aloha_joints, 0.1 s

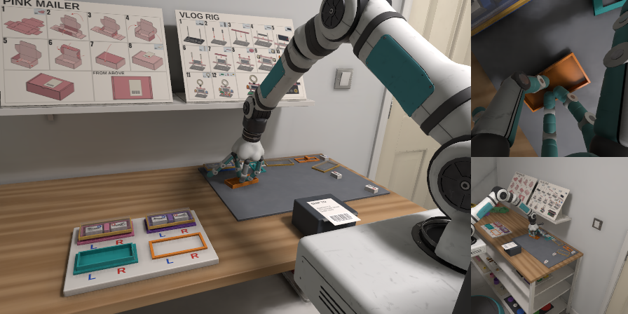R joints -3 48 83 4 35 167, 737 49 33, 23 5 -97, -95 -22 -23, 12, tips 0 -14 146, 111 -36 131, 8 11 146, -8 11 146, -108 -35 134. Torso joints 701. Base. Camera -149 446 453, 87 -36 -34, -37 -93 4
[-0.056, 0.838, 1.453, 0.069, 0.618, 2.918, 0.08, 0.000, -0.014, 0.146, 0.111, -0.036, 0.131, 0.008, 0.011, 0.146, -0.008, 0.011, 0.146, -0.108, -0.035, 0.134, 0.701, 0.000, 0.000, 0.000]

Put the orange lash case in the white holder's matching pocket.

[-0.041, 0.825, 1.465, 0.037, 0.718, 2.927, 0.08, 0.000, -0.014, 0.146, 0.114, -0.036, 0.128, 0.008, 0.012, 0.146, -0.008, 0.011, 0.146, -0.112, -0.036, 0.130, 0.701, 0.000, 0.000, 0.000]
